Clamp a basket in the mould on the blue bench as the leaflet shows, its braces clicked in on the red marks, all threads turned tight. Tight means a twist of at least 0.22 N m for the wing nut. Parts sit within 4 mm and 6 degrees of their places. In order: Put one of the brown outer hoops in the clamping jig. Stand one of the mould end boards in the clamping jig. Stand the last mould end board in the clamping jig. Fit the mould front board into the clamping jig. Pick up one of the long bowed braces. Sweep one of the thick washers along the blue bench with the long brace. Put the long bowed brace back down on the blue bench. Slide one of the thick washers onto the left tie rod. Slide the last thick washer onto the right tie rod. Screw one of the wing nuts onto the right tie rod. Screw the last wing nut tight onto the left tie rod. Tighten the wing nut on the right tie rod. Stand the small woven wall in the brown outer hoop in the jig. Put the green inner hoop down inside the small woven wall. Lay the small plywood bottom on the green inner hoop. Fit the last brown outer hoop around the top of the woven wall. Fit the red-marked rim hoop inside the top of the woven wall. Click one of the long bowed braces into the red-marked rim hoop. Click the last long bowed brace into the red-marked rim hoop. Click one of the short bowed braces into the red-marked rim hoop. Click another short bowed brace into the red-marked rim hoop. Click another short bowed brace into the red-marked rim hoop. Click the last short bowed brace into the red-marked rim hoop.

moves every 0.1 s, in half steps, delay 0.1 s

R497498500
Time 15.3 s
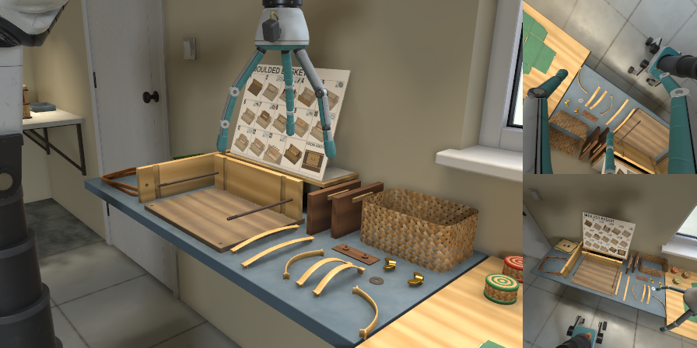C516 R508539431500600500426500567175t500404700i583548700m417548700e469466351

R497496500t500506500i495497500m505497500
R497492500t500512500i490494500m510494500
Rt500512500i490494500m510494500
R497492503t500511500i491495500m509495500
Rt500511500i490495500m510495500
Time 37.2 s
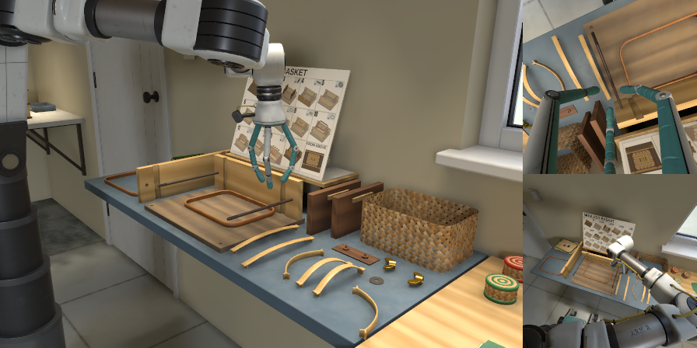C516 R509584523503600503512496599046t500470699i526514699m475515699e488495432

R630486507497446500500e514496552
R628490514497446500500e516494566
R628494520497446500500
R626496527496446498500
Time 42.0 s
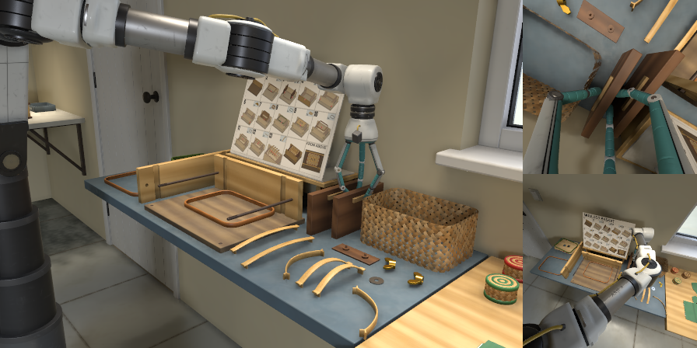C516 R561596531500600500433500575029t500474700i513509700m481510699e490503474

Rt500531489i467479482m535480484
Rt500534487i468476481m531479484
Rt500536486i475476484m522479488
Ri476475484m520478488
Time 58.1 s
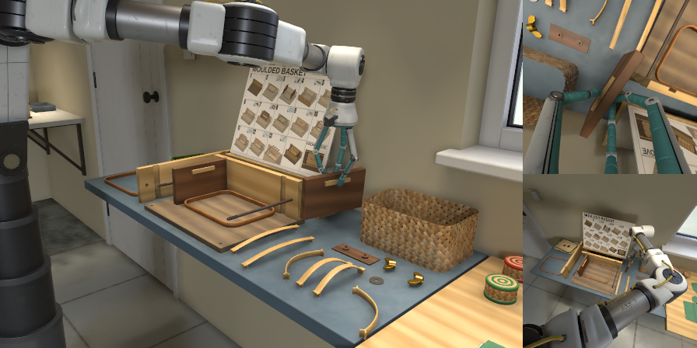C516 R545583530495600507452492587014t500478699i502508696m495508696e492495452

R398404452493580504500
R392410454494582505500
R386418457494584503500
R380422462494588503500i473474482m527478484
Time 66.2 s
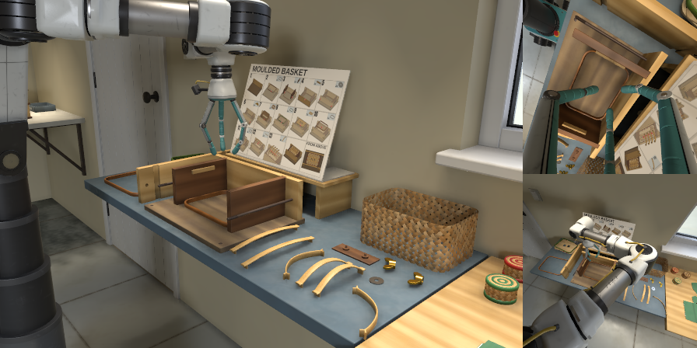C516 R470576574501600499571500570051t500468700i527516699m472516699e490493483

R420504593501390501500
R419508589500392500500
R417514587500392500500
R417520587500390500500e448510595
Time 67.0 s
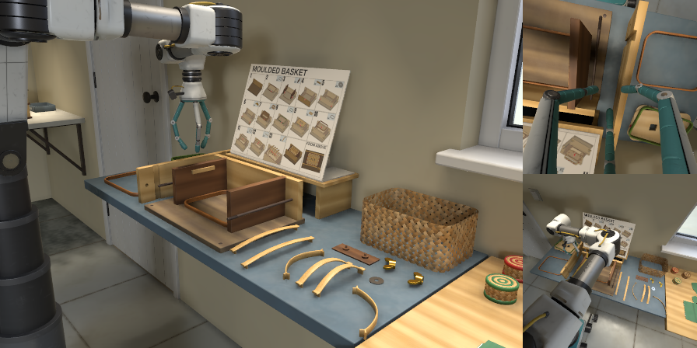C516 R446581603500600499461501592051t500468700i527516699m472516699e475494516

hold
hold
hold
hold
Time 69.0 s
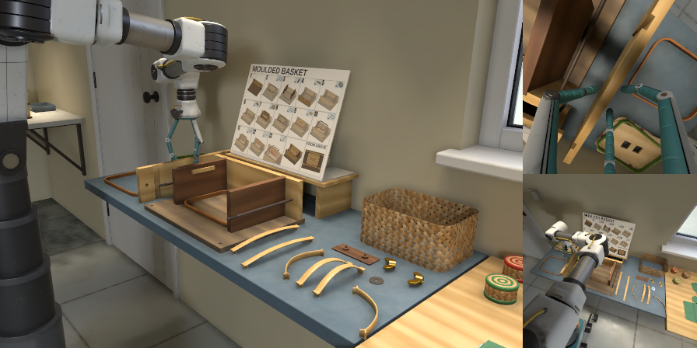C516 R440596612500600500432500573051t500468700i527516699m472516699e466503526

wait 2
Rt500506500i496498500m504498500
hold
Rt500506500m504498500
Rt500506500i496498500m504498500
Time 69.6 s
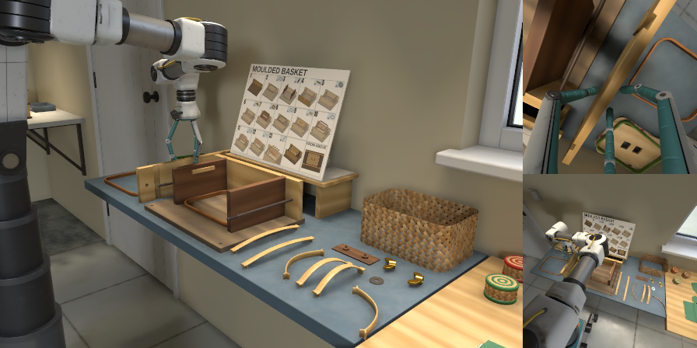C516 R440597612500600500432500573043t500473700i525514699m475514699e466503526

Rt500506500m504498500
Rt500506500i497498500m504498500
Rt500500499i497498500m504498500
Ri497498500m504498500
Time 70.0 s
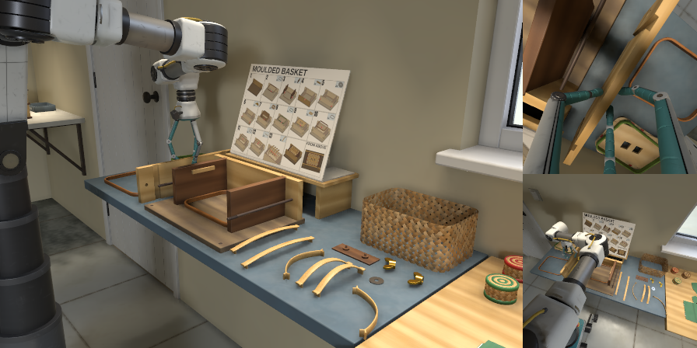C516 R440597612500600500432500573034t500479700i521512699m479512699e466503526

Rt500497500i497498500m504498500
Ri497498500m504498500
Ri497498500m504498500
Ri497498500m504497500
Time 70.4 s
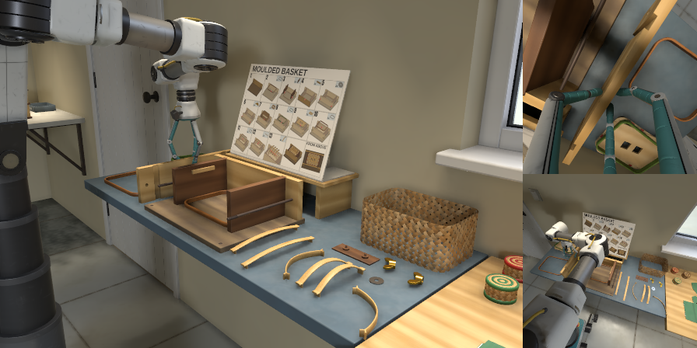C516 R440597612500600500432500573028t500477700i517510699m484509699e466503526

Ri497498500m504497500
Ri497498501m504497500
Ri497498501m504498500
Ri496498500m504498500
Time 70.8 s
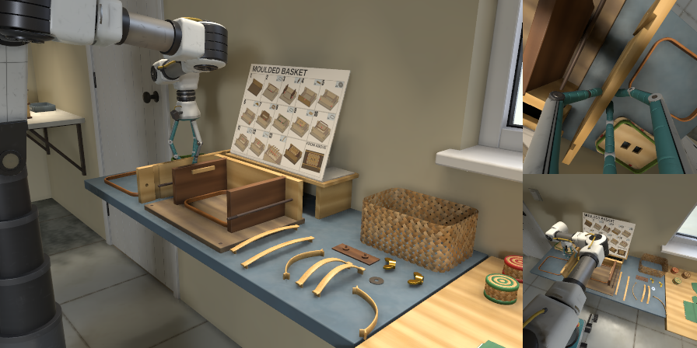C516 R440597612500600500432500573021t500477700i513508699m489506699e466503526

Ri495497500m499500500
Ri495497500m499500500
Ri495497500
Ri495496500
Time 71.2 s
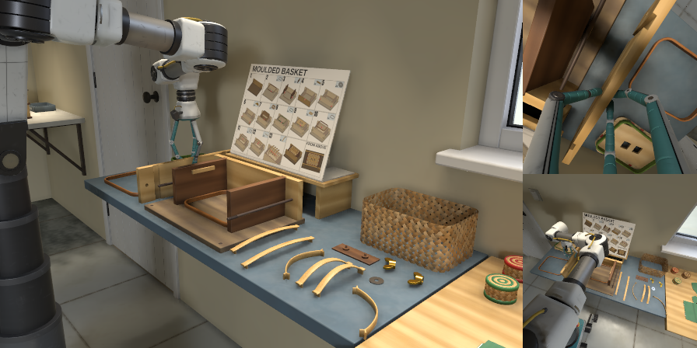C516 R440597612500600500432500573017t500476700i509506700m491506700e466503526

Ri498498499m501499500
Rt500509498i489493495m511494496
Rt500518494i480487489m520488490
Rt500524491i474483485m525485486
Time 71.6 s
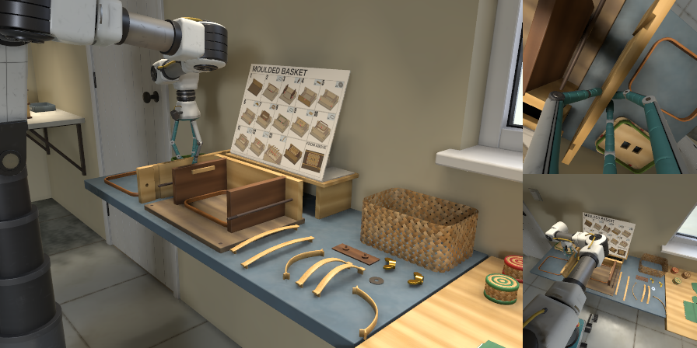C516 R440597612500600500432500573013t500477700i505504700m493505699e466503526

Rt500523492i476484486
Ri476483487m523485488
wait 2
R494464500500496500500
R490430501500490500500
R479394497500472500500
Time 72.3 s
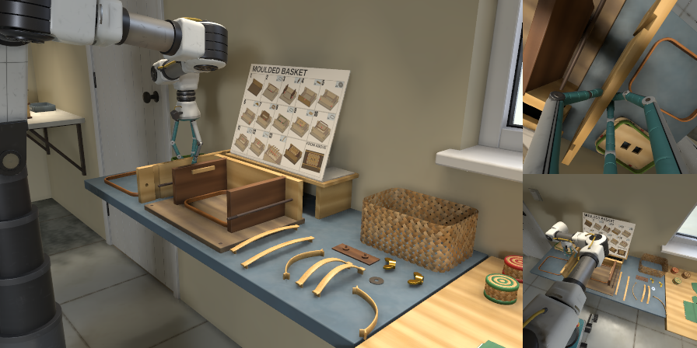C516 R439596611500600500431500573009t500479699i503504699m495504698e466503525

R465376488500454500500e511434501
R459370475500442500500e518430490
R460374461499436499500e521428481
R471386443499436499500e529440469
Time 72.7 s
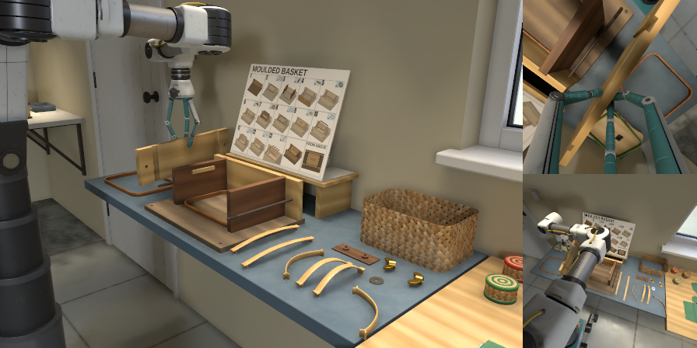C516 R435577610500600501417500556009t500479699i503504699m495504698e469493525

R487400431499436499500e537442454
R515428417500438500500
R539456412499446501500i477482486
R538482431497464500500
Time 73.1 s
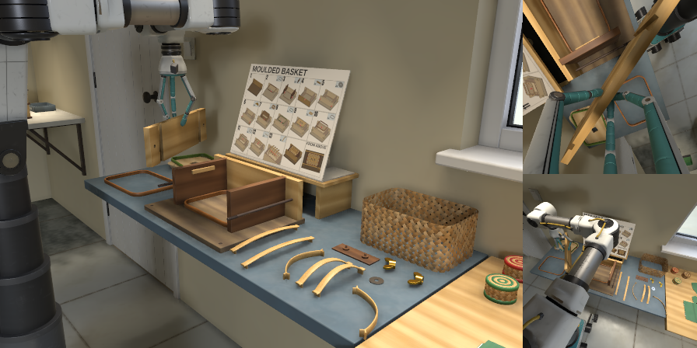C516 R433560600501600501402500521009t500479699i503504699m495504698e475483517

R523492463497482500500
hold
R496496501
hold
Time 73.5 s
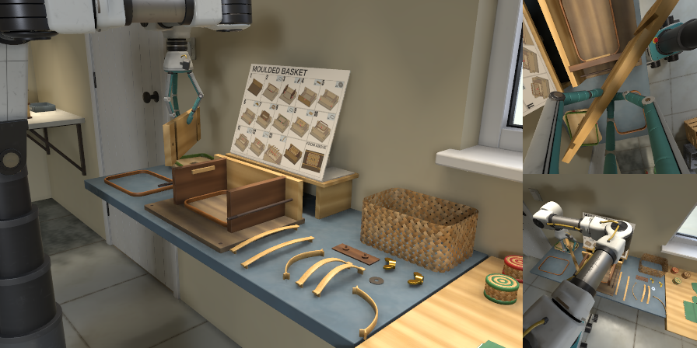C516 R438558591500600500400500505009t500479699i503504699m495504698e480482509

hold
hold
hold
R499496499
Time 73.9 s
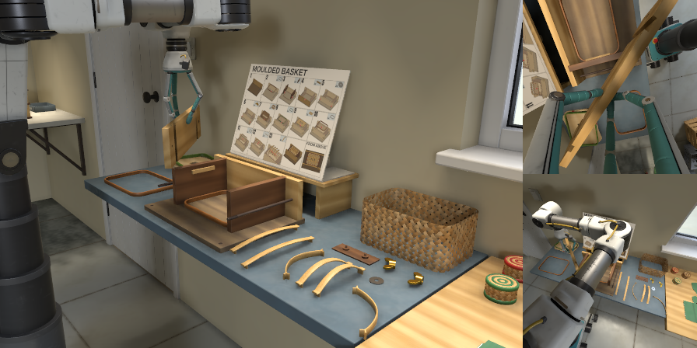C516 R438558591500600500400500505009t500479699i503504699m495504698e480482509

hold
hold
hold
B498497500
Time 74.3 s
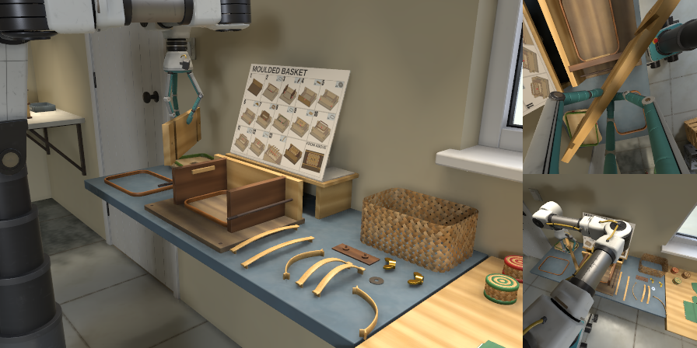C516 R438559591500600500400500505009t500479699i503504699m495504698e480482509

Ri477481486 B491489500
R497496497 B481478500
B472467500
R504494486503500500500 B465458500
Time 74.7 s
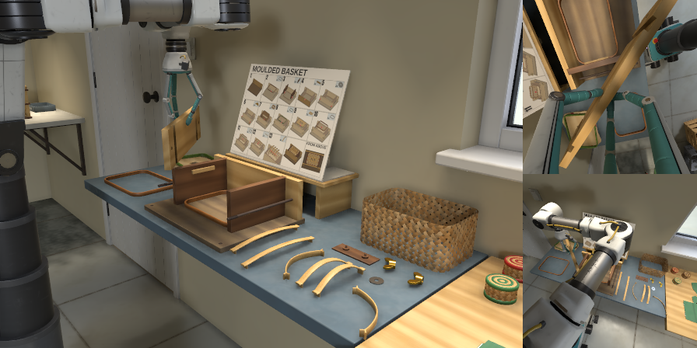C516 R438559587500600499400500505008t500479699i503504699m495504698e481482503

B462454500
B462455500
B465460500
B470467500
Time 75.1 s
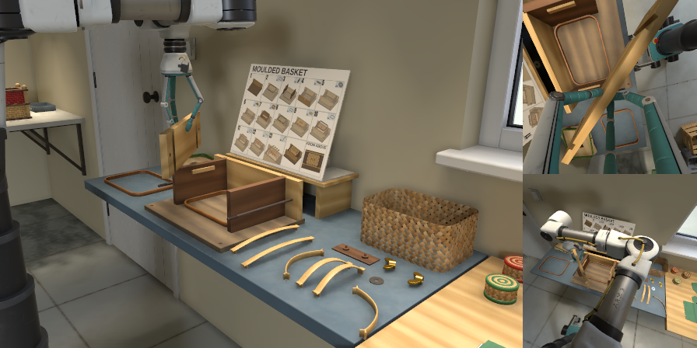C516 R443559561500600501400500505008t500479699i503504699m495504698e485482478

B479477499
B489489499
hold
hold
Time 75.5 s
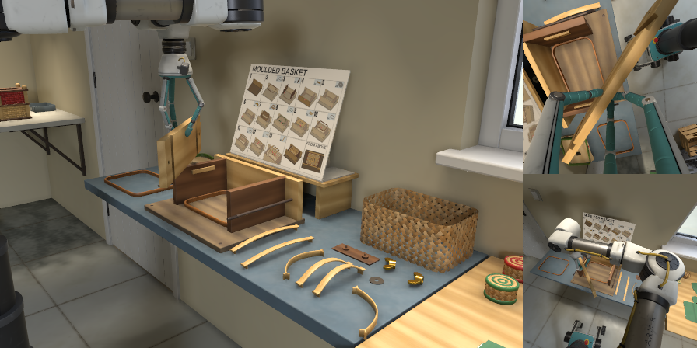C516 R445559545500600501400500505008t500479699i503504699m495504698e485482466

hold
hold
hold
Ri478480486
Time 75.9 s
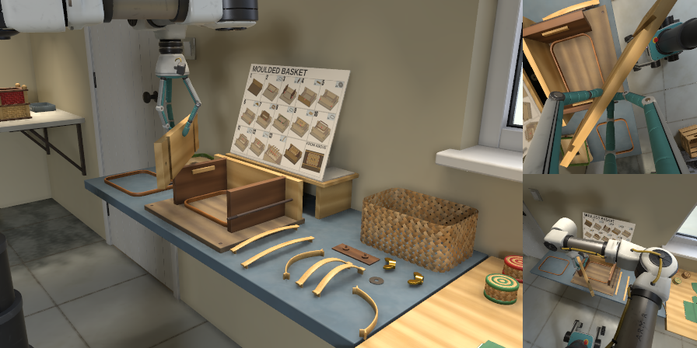C516 R442559548501600500400501505008t500479699i503504699m495504698e485482466

hold
hold
hold
hold
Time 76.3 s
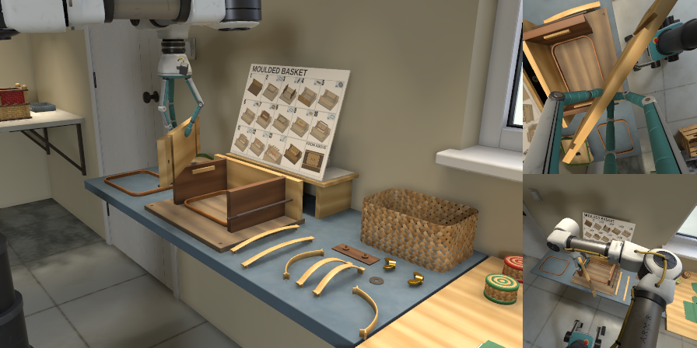C516 R444559547500600501400500505008t500479699i503504699m496504698e486482465

R470490476500480500500
R447486450500458500500
R440496436500442500500
R451518436499438499500
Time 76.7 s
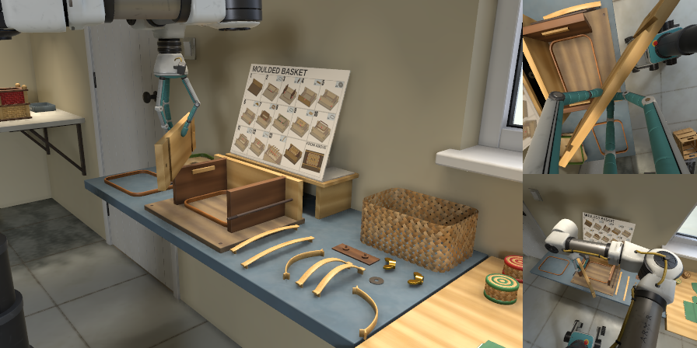C516 R441558544500600501400500496008t500479699i503504699m495504698e486482464

R475554445499438499500
R491584451499440499500e516546467
R509604457500446500500e516554461
R519614459499452501500e515556460
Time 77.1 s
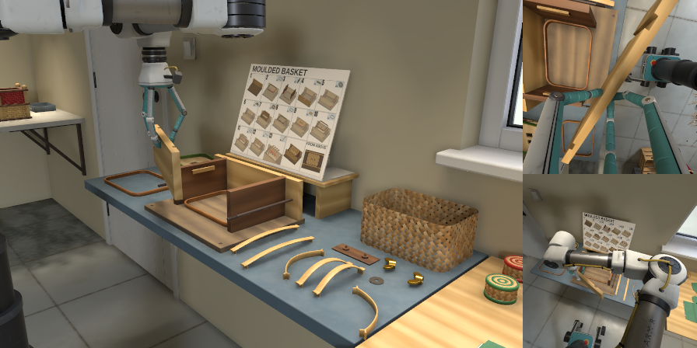C516 R435566534500600500408501460008t500479699i503504699m496504698e488486460

R532618463500460500500e512558460
R538610471500466500500e512554457
R531576480500478500500e507536469
hold
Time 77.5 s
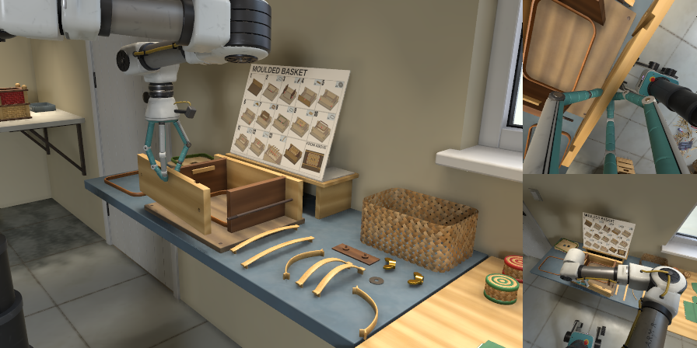C516 R439583528500600500420500440008t500479699i503504699m496504698e491496453

R501506499501496499500
R497498500
hold
hold
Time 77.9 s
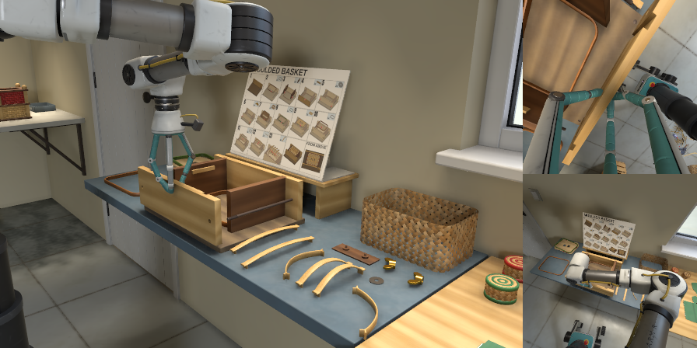C516 R442591526500600500425500434008t500479699i503504699m496504698e491498451

R507498507
R515500514501500501500
R519502518
R518502517
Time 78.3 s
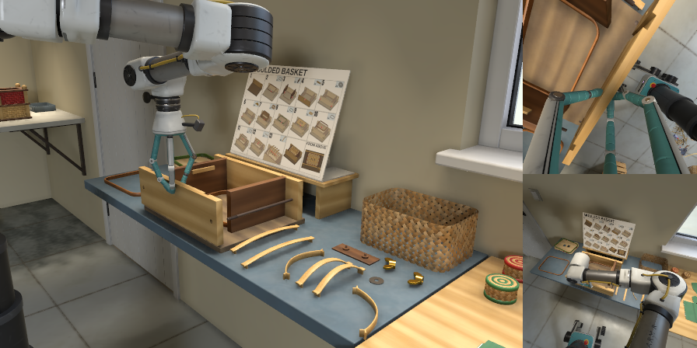C516 R443591527500600500425500434008t500479699i503504699m496504698e491498451

R512502513
R509500510
R507498507
R507496507
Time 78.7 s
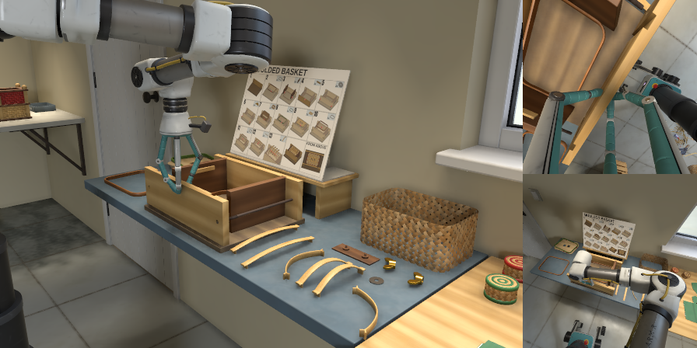C516 R446593530499600501425500434008t500479699i503504699m496504698e491499452

R507496507
R507496510
R507496510
R507496510
